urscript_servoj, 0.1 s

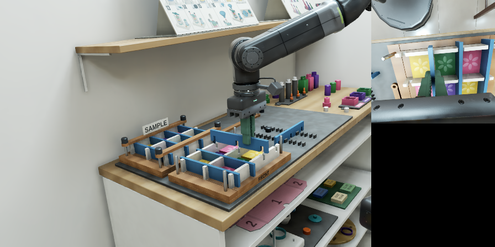R joints -66 25 86 0 69 44, 306 387 99, 0 0 -100, -37 93 0, 7. Torso joints 327. Base. Camera -386 845 414, 88 -36 -30, -40 -91 -9
servoj([-1.1456, 0.4321, 1.5055, 0.0011, 1.2040, 0.7632])
rq_move(239)
set_torso([0.327])
set_base([0.000, 0.000, 0.0000])

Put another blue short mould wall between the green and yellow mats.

servoj([-1.1439, 0.4395, 1.5157, 0.0009, 1.1857, 0.7613])
rq_move(255)
